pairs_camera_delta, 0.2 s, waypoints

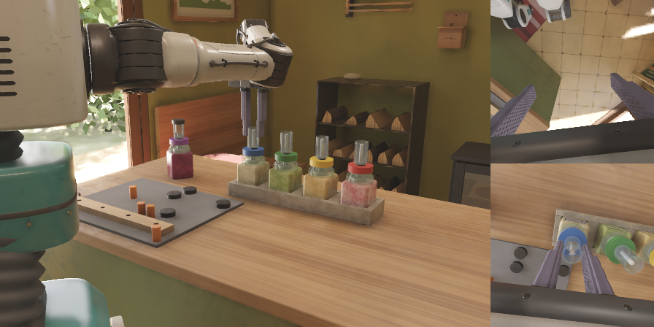R 22 -85 1286, 0 96 27, 86 14 -50, 31. L -668 -80 849, 0 96 27, -94 9 -33, 128. Base. Camera 439, 0 -96 -27

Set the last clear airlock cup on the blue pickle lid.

R: position x=+0 y=+1 z=+0 grip=+21 | base forward=+0 left=+0 turn_left=+0.0
